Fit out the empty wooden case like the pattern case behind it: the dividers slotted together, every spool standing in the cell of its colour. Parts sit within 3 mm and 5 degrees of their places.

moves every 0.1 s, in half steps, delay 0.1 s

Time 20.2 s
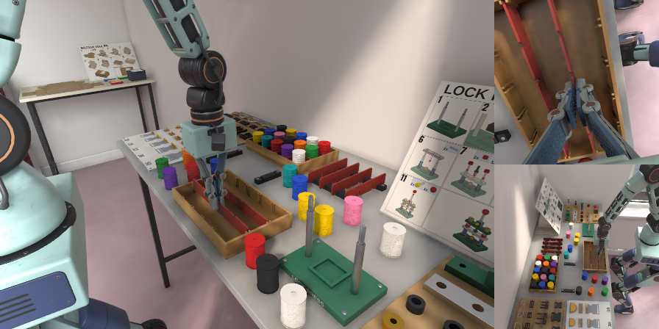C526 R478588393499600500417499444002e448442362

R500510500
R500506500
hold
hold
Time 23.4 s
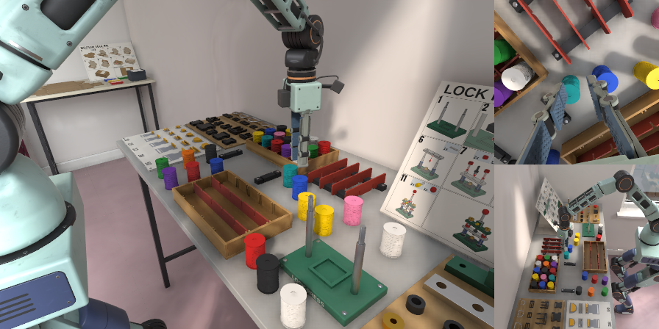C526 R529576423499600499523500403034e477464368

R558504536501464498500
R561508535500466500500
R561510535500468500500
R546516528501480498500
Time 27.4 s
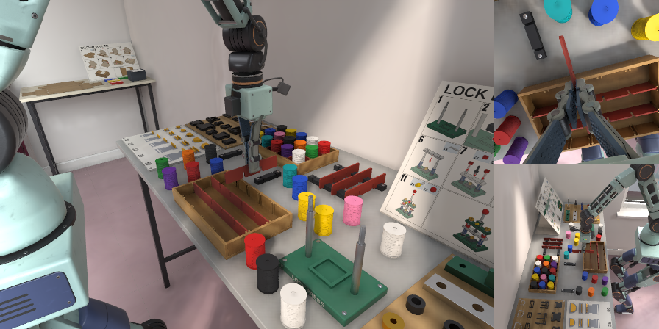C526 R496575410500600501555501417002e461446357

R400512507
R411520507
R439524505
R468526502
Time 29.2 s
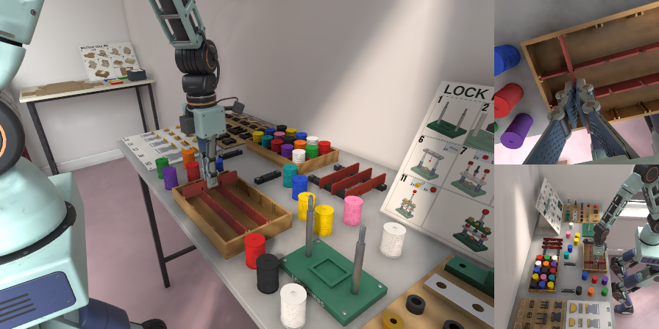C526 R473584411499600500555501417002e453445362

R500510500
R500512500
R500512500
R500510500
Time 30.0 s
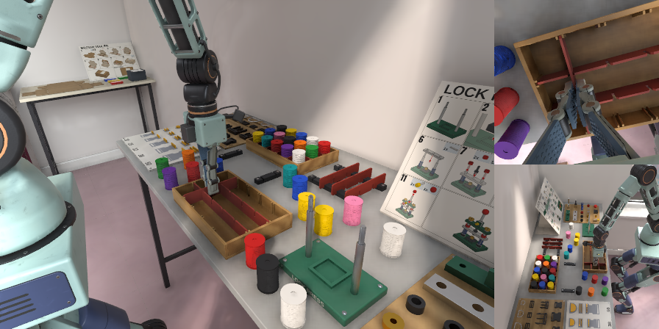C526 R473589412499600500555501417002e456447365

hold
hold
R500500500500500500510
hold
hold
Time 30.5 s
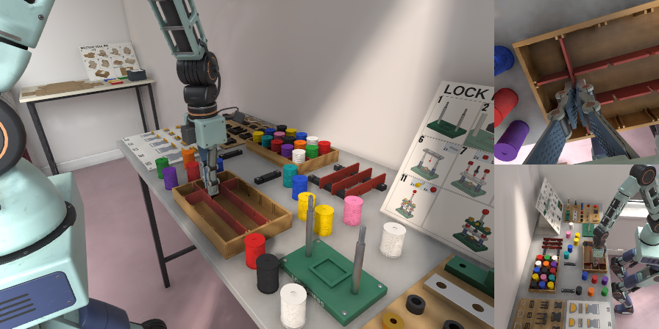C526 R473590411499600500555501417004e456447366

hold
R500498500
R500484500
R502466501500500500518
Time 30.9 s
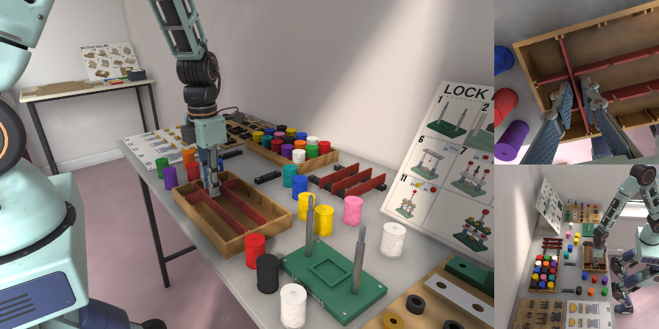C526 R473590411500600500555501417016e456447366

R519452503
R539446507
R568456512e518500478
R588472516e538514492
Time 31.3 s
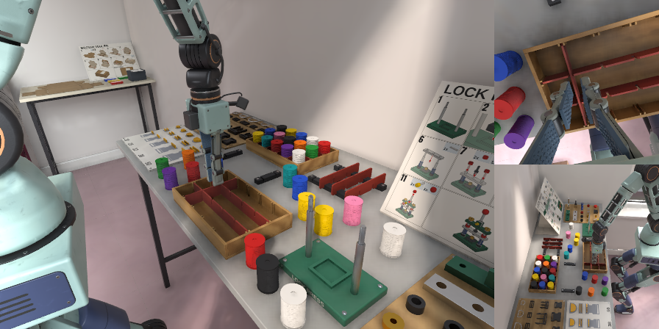C526 R477580412500600501555501417016e453444360

R599488517e547526504
R601494518e550532507
R603498519e551536510
R603500519499500497500e552538513
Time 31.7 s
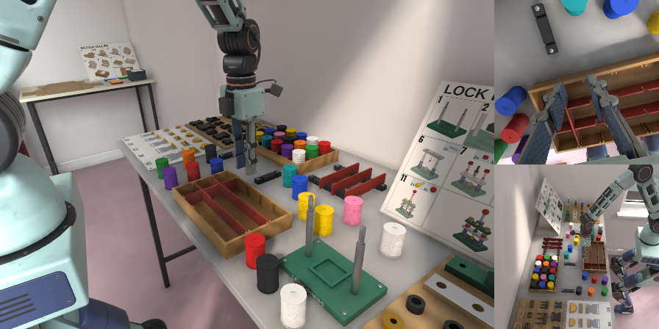C526 R497576416499600500555501417034e463449360

R601502518
R599502517
R601502518
R603502519
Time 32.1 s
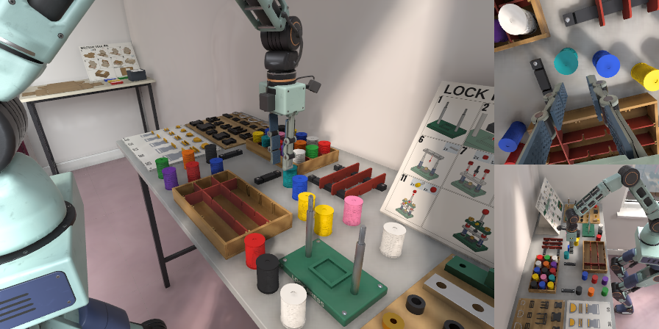C526 R519576420499600500555500417034e474458363

R601502518
R598504519
R594508519
R586512517
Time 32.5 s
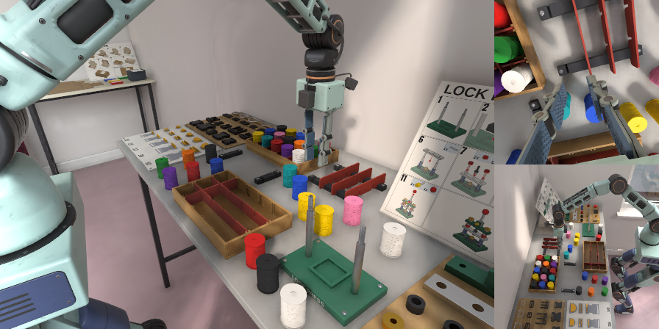C526 R541576424499600500555500417034e485472367

R562514511
R537514507
R516508504
hold
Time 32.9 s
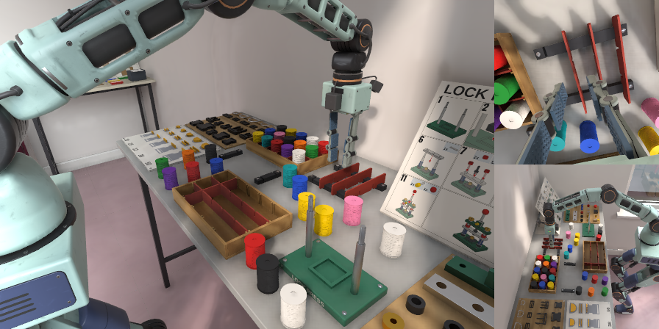C526 R555579426499600500556501417034e491485371

hold
hold
R501512503
R501524503498500499484
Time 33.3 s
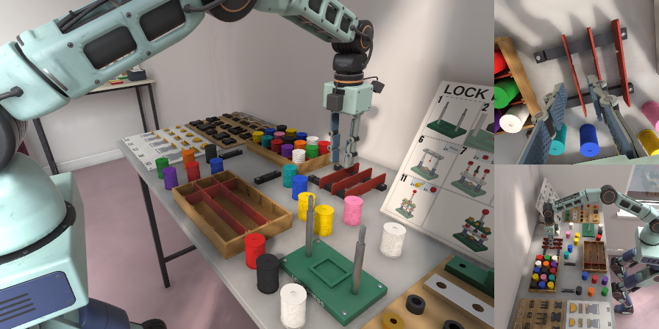C526 R555580426500600500555500417034e491486371

R501538503
R499542502
R500536500
R500522500
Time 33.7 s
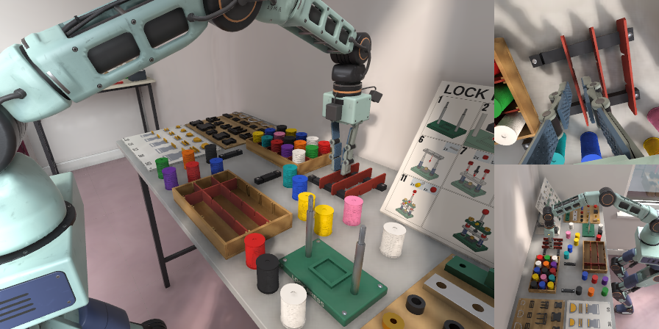C526 R555587427500600499555499417018e492490373

R500510500
hold
hold
R500500500500500500482
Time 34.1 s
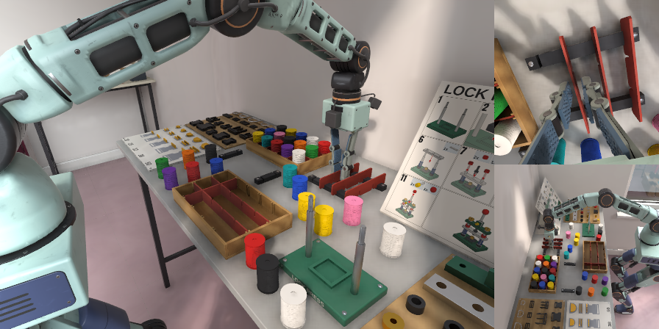C526 R556590427500600499555499417018e493491373

hold
hold
hold
hold
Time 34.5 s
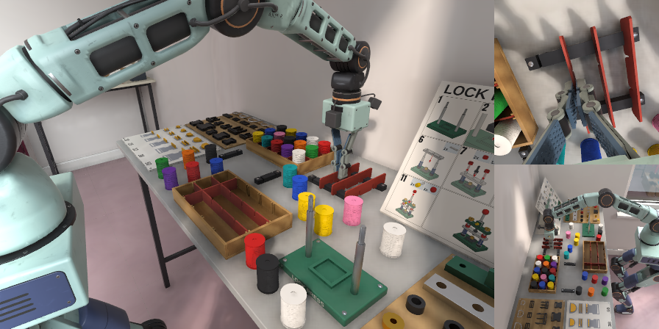C526 R556590427500600499555499417002e493491373

hold
hold
hold
R500488500
R498472499
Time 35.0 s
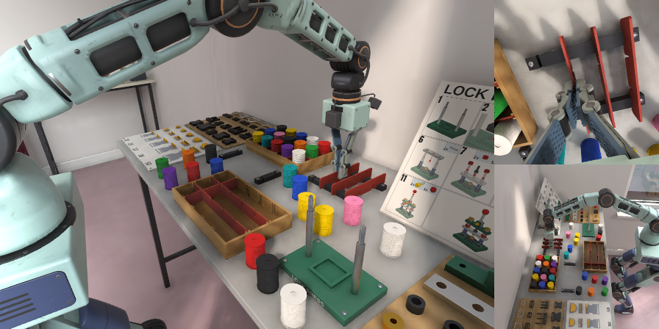C526 R555589427500600499555499417002e493491373

R490452497
R479442494
R452438484
R428446474
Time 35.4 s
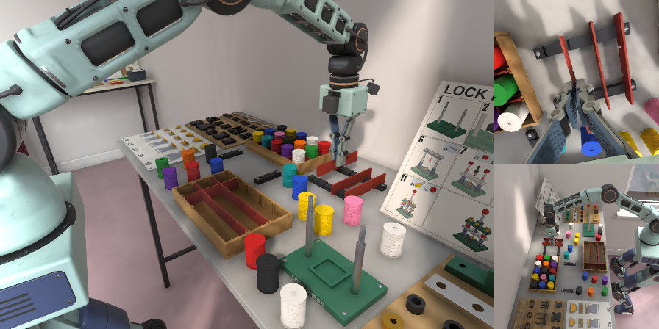C526 R552579426501600500555499417002e490484372

R411462468e455408457
R403478466501500503500e454420459
R400490467
R400496467
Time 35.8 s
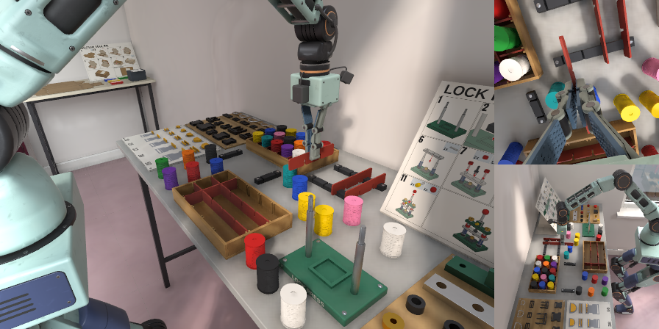C526 R533572419501600500555500417002e480464363

R398500466
R398500466
R400498467
R400500467
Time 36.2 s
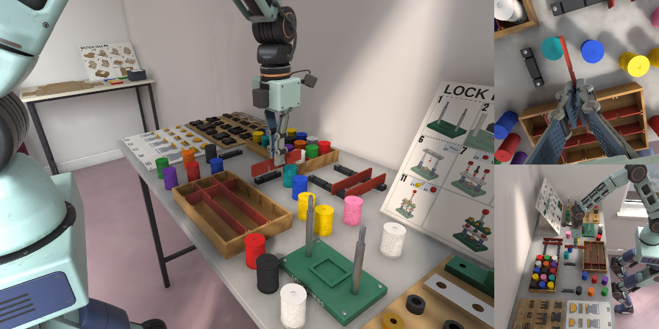C526 R511572412501600500555500417002e468451358

R398504466
R400510467
R408522469501500503500
R423532474
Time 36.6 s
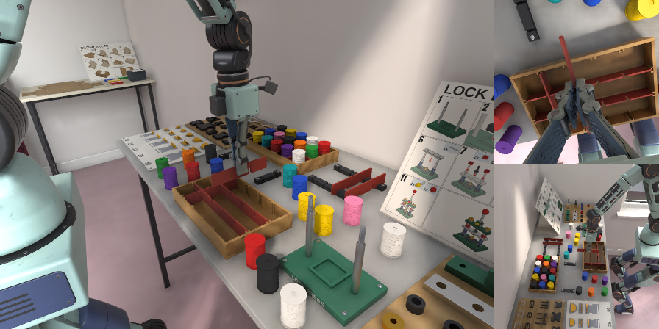C526 R489573404501600500555500417002e455442353

R450536484
R477532493
R493520496
hold
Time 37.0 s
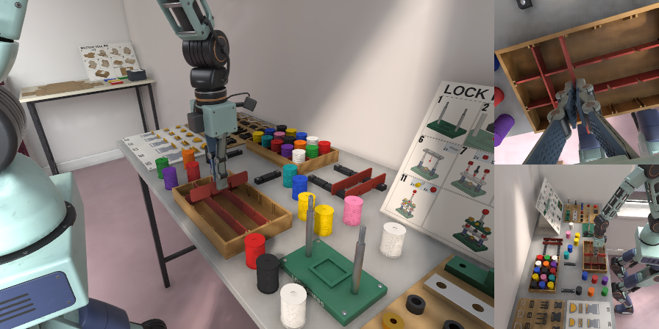C526 R480581401500600500555500417002e452441354

hold
hold
hold
R500502500
R501506503
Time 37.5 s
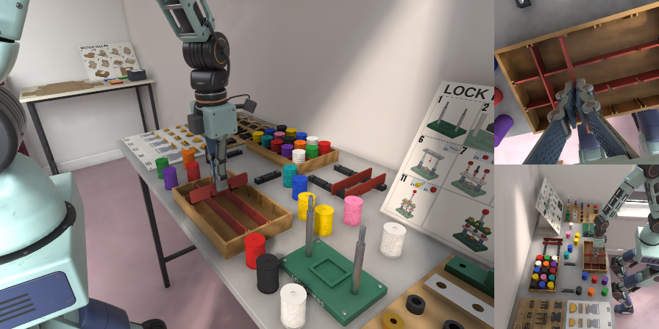C526 R480581401500600500555501417002e453442354

R500508500
R500510500
R500512500
R500512500
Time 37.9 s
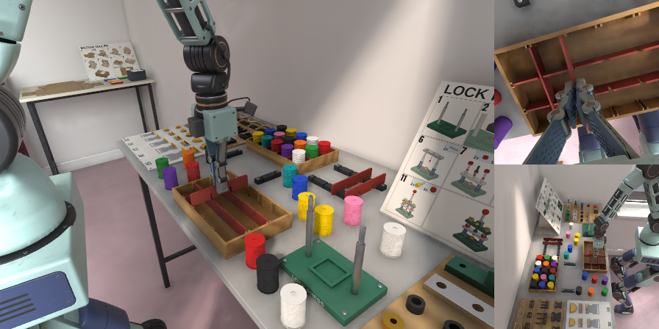C526 R480583401500600500555501417002e454442355

R500510500
R500510500
R500510500
R500512500
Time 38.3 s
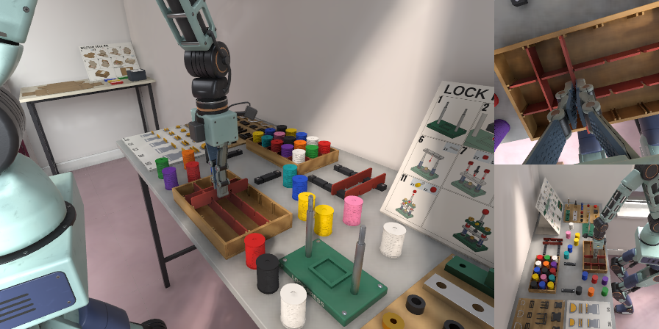C526 R480585401500600500555500417002e455443357

R500512500
R500510500
R500510500
R500510500
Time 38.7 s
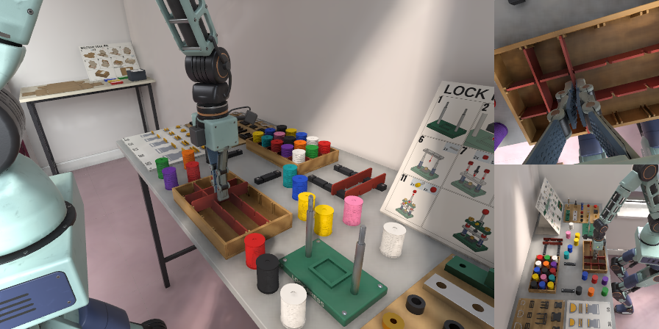C526 R480587401500600500555501417002e457445358

R500512500
R500510500
R500506500
hold
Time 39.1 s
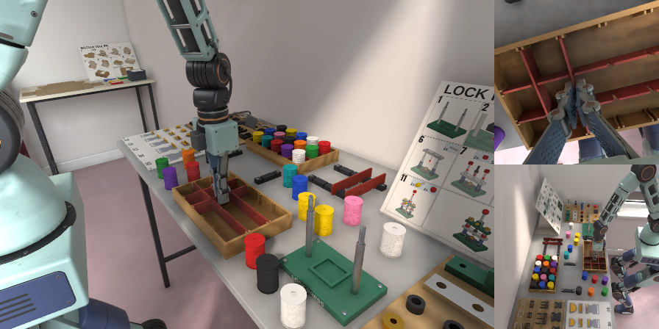C526 R480590401500600500555501417002e458446360

hold
R500500500500500500510
hold
hold
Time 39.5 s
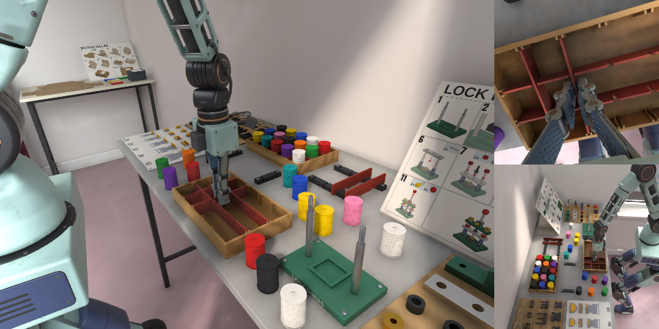C526 R480590401500600500555501417013e458446360

hold
R500496500
R500484500
R502468501500500500518
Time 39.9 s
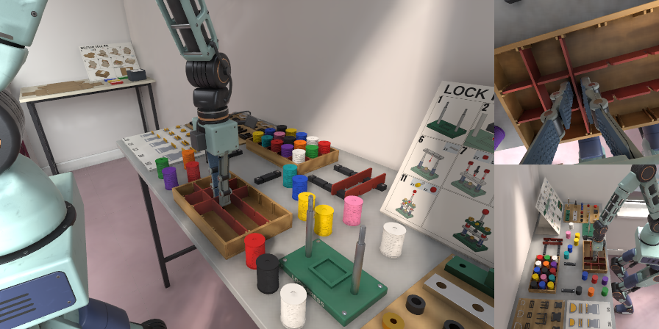C526 R480589401500600500555500417016e458446360

R516452504
R537446507e495488470
R565458513
R588472518
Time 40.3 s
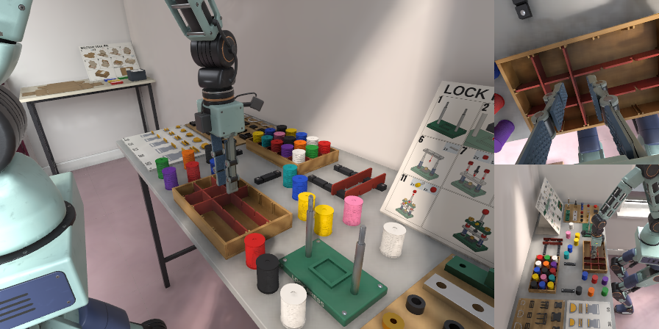C526 R485579402500600501555501417034e455443354

R597486520
R600494519498500499500
R602498520
R599500521
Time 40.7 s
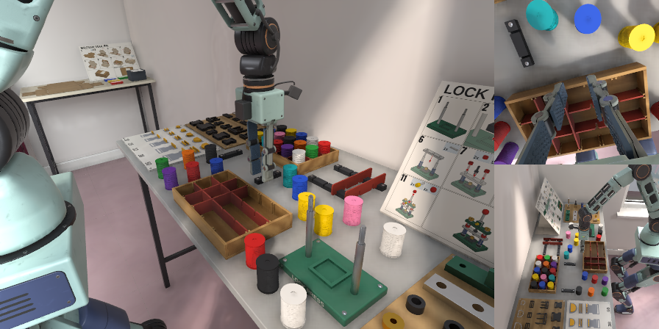C526 R506576407499600500556500417034e464448355

R600502519
R600502519
R599502521
R599502521
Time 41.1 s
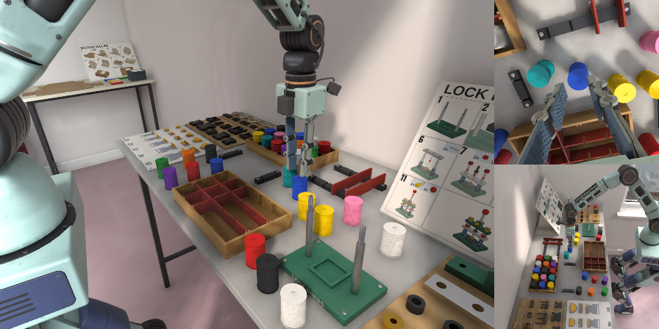C526 R528576411499600500556500417034e476457358

R599502521
R597504520
R593508520
R583512518
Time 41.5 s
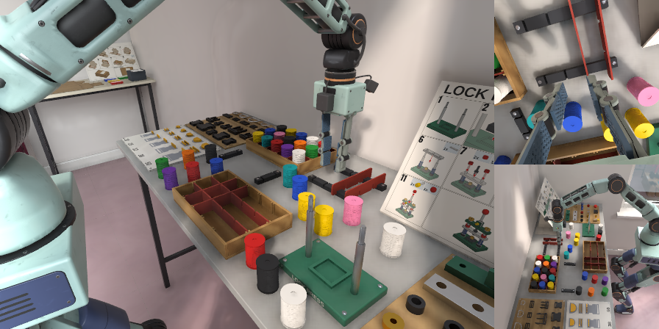C526 R549577415499600500556500417034e487472363

R560514515
R536514509
R516508504
hold
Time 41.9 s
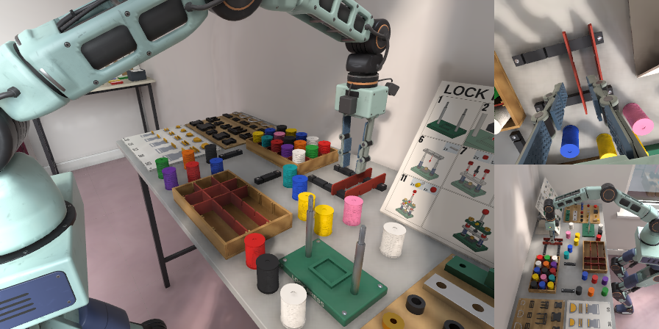C526 R560579418499600500556501417034e493486367

hold
hold
R502510501
R504524502498502499484
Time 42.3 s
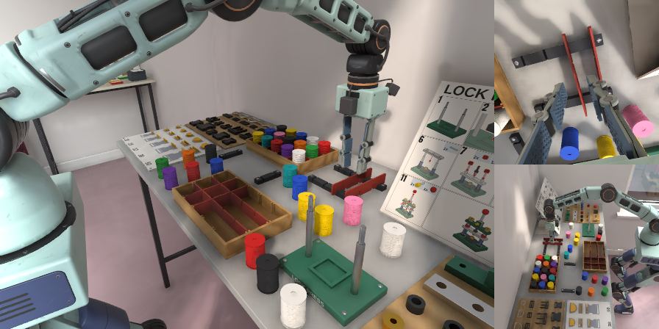C526 R561580418500600500556500417034e493486367

R504538502
R501542503
R499534502
R500522500
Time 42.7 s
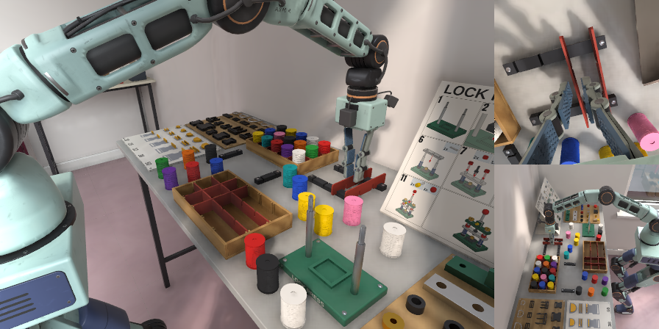C526 R561587418500600499555500416018e495490369

R500510500
hold
hold
R500500500500500500482
hold
